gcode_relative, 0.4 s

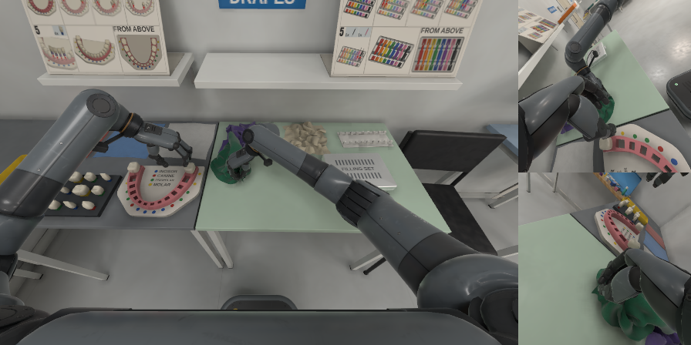R 580 78 813, 0 -1 -100, -10 100 -1, 0, tips 17 42 122, 24 56 124, 6 55 123, -14 43 57. L 507 259 981, 0 -1 -100, -20 98 -1, 41, tips 16 -18 123, 26 -75 124, 6 -75 124, -13 -40 67. Base. Head 0 52. Camera 125 0 1421, 61 0 -79, 0 -100 0

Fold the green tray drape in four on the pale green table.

T1 G91 G1 X-3.3 Y-8.2 Z38.0 A-0.1 B-0.1 C-1.4 S0.0
